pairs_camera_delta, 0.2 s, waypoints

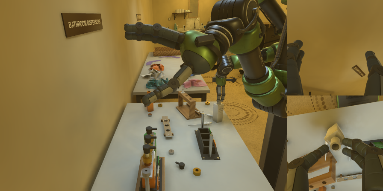R 459 14 1211, 7 93 37, -14 38 -91, 27, tips 0 -22 144, 12 23 145, -12 22 146. L -6 -61 373, -97 21 -12, 24 91 -35, 126, tips 0 75 145, 12 -74 147, -12 -74 147. Base. Camera 653, -7 -93 -37

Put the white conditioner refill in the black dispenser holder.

R: position x=+1 y=+17 z=+7 rotation rx=+0.1 ry=+0.0 rz=+0.4 grip=+4 thumb thumb_x=+0 thumb_y=-3 thumb_z=+1 index index_x=+0 index_y=+2 index_z=+1 middle middle_x=+0 middle_y=+3 middle_z=+1 | L: position x=+1 y=+0 z=+0 rotation rx=-0.1 ry=+0.0 rz=-0.1 | base forward=+1 left=+0 turn_left=+0.0
